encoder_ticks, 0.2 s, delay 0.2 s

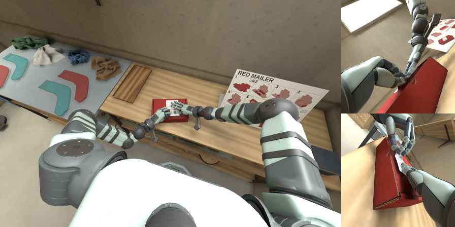R joints 87 5 27 79 -24 1 -80, 480 57 807, 7 24 -97, 28 93 25, 28, tips 47 87 62, 22 124 78, 4 133 81, -15 125 78. L joints 42 48 58 101 -74 2 -130, 432 130 865, 71 -42 -57, -50 28 -82, 0, tips 12 -31 105, 17 -38 101, 3 -47 105, -10 -48 102. Torso joints 798. Base. Head 18 62. Camera 113 19 1512, 44 14 -89, 30 -95 0
3042,2100,2359,2943,1780,2061,1141,28,47,87,62,22,124,78,4,133,81,-15,125,78,2523,2595,2711,3192,1208,2074,574,0,12,-31,105,17,-38,101,3,-47,105,-10,-48,102,798,0,0,2048,2248,2757

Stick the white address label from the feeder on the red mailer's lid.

3044,2088,2357,2936,1806,2052,1155,12,47,87,63,23,118,84,4,125,90,-14,118,86,2526,2601,2709,3202,1208,2074,570,2,12,-28,105,17,-40,101,3,-49,105,-10,-50,102,797,0,0,2048,2249,2757
